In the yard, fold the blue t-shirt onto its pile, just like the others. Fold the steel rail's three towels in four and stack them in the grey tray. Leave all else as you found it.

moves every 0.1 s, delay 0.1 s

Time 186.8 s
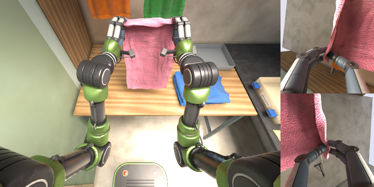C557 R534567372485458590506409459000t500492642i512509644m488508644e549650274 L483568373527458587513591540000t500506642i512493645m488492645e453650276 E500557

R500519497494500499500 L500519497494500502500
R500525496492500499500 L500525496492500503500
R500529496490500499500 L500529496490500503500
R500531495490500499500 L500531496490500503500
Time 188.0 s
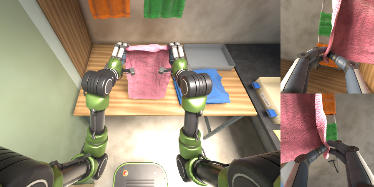C557 R533595371484486598502401487000t500492643i512508644m488508644e551654262 L484595371530486594504599513000t500506643i512493644m488492644e450653266 E500557

R500527516495501499500 L499527516495499501500
R500526519495501499500 L499526519496499501500
R500525521495501499500 L499525520495499501500
R500523521495501499500 L500524521495499502500
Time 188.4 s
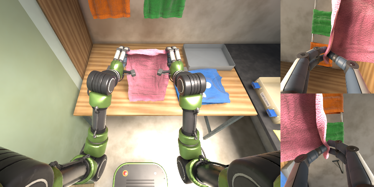C557 R533605376485492599501400492000t500491643i512508644m488508644e551654261 L483605376529492595503600508000t500506643i512493644m488493644e449653264 E500557

R500522522495501499500 L500523522495499502500
R500522522495501499500 L500522523495499502500
R500523523495501499500 L500522523495498501500
R500522523495500500500 L500522523495498501500
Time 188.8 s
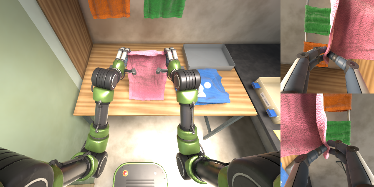C557 R534612383486498599500400498000t500491643i512508644m488508644e551653264 L484612384528498596500600502000t500506643i512493644m488493644e450653267 E500557

R500522523495500500500 L500522523496499501500
R500522523495500499500 L500522523495499501500
R499522523495501499500m500489496 L500522523495499501500
R499521523495501499500t500517491 L500521523495499501500
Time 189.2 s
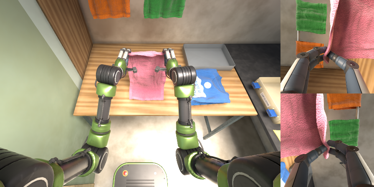C557 R534620391486503599499400503000t500491643i512508644m488508644e551652268 L484620392526503596499600497000t500506643i512493644m488493644e450652271 E500557

R500522523495501499500 L500522523495499502500
R500521523495501499500i500488495 L500522523495499502500
R500522523495501499500 L500522523495499501500
R500522523495500500500 L500522523495499501500
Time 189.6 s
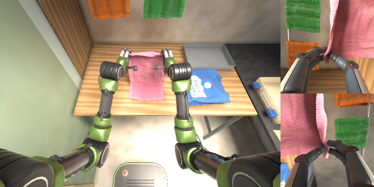C557 R534627399487509599499400509000t500491643i512508644m488508644e550651272 L484627400525509596498600491000t500506643i512493644m488493644e451650275 E500557

R500522524495500500500 L500521524495499501500
R500521524495500499500 L500521524495499501500
R500521524494501499500 L500521524495499501500
R500521523494501499500 L500522523494499501500
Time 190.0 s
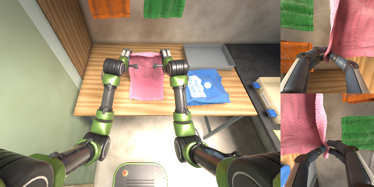C557 R534635407488514598498401514000t500491643i512508644m488507644e550649278 L484635408524515596497599486000t500507643i512493644m488493644e452648281 E500557

R500521523494501499500 L499521523494499502500
R500521523495501499500 L499521523494499502500
R500522523495500499500 L499521524495499502500
R500521524495500500500 L500521524495499501500
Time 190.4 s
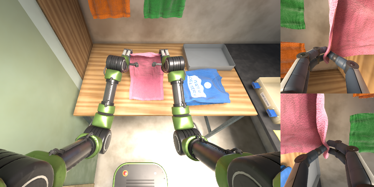C557 R534642415489521597497402521000t500491643i512508644m488507644e549646284 L484642416523521595495598479000t500507643i512493644m488493644e453645287 E500557

R500522524494500500500 L500522523494499501500
R500521524493501500500 L500521523494499501500
R500521523493501499500 L500521523493499501500
R499521523492501499500t500518491 L500521523493499502500
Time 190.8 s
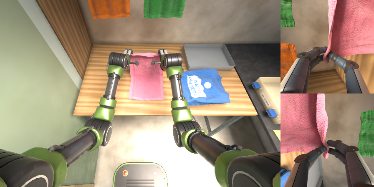C557 R534650423489527596497404527000t500491643i512508644m488507644e549643291 L484650424521527594494596473000t500507643i512493644m488493644e454641294 E500557

R499521523491500499500 L500520524492499502500
R500520522491500499500 L500520523491499502500
R500520513489500499500i500488495m500489495 L500520513489500502500
R500519501489500498500 L500519500488500502500
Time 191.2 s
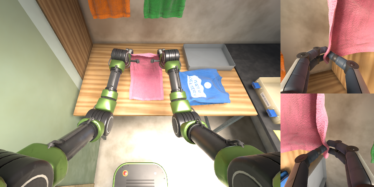C557 R534657431490536593496407536000t500491643i512508644m488507644e548637299 L484657431520536591492593465000t500507643i512493644m488493644e456635302 E500557

R500517487489500498500 L500518486489500502500
R500515476491500499500 L500516477491501502500
R500515471493500499500 L500515471493501502500
R499515470494499499500 L500515470494501502500
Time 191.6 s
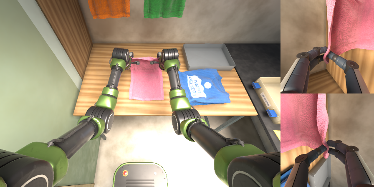C557 R534663427491547588495412546000t500491643i512508644m488507644e548635301 L484663427519547586490588454000t500507643i512493644m488493644e457633304 E500557

R499516470495499499500 L500516470495501501500
R500517471495499500500 L500517471496501501500
R500517471495500500500 L500518471496501501500
R500517471496500500500 L500517471496501501500
